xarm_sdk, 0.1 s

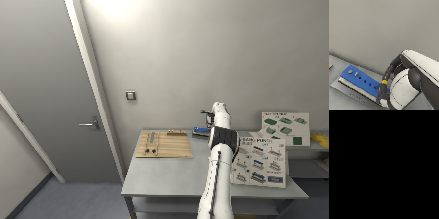R 739 -498 137, 1 0 -100, 87 -49 1, 1, tips 25 49 154, 26 80 157, 9 64 91, -15 60 81, -31 59 74. Base. Camera 30 129 756, 85 -24 -46, -27 -96 0
arm.set_servo_cartesian([738.7, -497.8, 137.3, 179.6, 0.0, 60.6])
arm.set_gripper_position(7)
arm.move_thumb(24.8, 49.5, 154.2)
arm.move_index(26.1, 80.3, 156.8)
arm.move_middle(9.3, 63.6, 91.5)
arm.move_ring(-14.6, 59.9, 81.4)
arm.move_little(-31.0, 59.0, 74.2)
base.move(0.0, 0.0, 0.0)

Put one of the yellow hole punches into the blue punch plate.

arm.set_servo_cartesian([737.8, -498.3, 135.8, 179.7, -0.1, 60.6])
arm.set_gripper_position(0)
arm.move_thumb(25.5, 53.3, 152.7)
arm.move_index(26.7, 76.2, 154.9)
arm.move_middle(9.3, 63.7, 91.6)
arm.move_ring(-14.8, 60.3, 81.0)
arm.move_little(-30.5, 58.9, 74.3)
base.move(0.1, -0.1, 0.0)
